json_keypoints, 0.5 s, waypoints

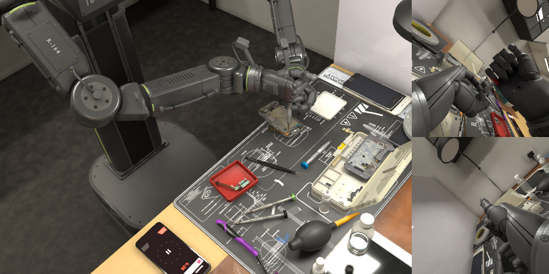R 559 182 163, 40 92 0, 92 -40 0, 0, tips 46 84 66, 19 39 47, 4 37 44, -10 35 39, -24 38 54. L 540 123 83, 17 -99 0, -99 -17 0, 0, tips 15 -30 90, 16 -45 92, 6 -38 53, -9 -36 47, -18 -35 43. Base. Camera 937 -415 763, -53 39 -75, 69 72 -11
{"right": {"points": [510.3, 72.3, 162.6, 549.4, 186.2, 162.6, 567.7, 178.2, 162.6], "thumb": [46.2, 84.2, 65.8], "index": [19.3, 38.7, 47.2], "middle": [4.2, 37.5, 44.3], "ring": [-10.2, 35.3, 39.2], "little": [-24.4, 37.9, 54.2]}, "left": {"points": [519.4, 241.0, 82.4, 530.2, 121.0, 82.8, 549.9, 124.5, 82.8], "thumb": [14.8, -29.5, 89.9], "index": [15.8, -45.0, 91.6], "middle": [5.6, -38.0, 52.7], "ring": [-8.7, -36.0, 46.7], "little": [-18.2, -34.7, 43.0]}, "base": [0.0, 0.0, 0.000]}

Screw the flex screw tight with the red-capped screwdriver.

{"right": {"points": [510.5, 72.7, 166.9, 549.5, 186.6, 166.9, 567.8, 178.5, 166.9], "thumb": [46.2, 83.9, 65.9], "index": [19.3, 39.7, 46.5], "middle": [4.2, 39.2, 43.4], "ring": [-10.4, 36.7, 39.0], "little": [-25.0, 38.3, 53.5]}, "left": {"points": [519.7, 241.1, 87.1, 530.4, 121.1, 87.3, 550.2, 124.6, 87.4], "thumb": [15.1, -35.9, 87.1], "index": [16.7, -38.0, 87.5], "middle": [5.6, -38.0, 52.6], "ring": [-9.0, -35.4, 47.0], "little": [-17.9, -34.7, 43.1]}, "base": [0.1, 0.0, 0.000]}
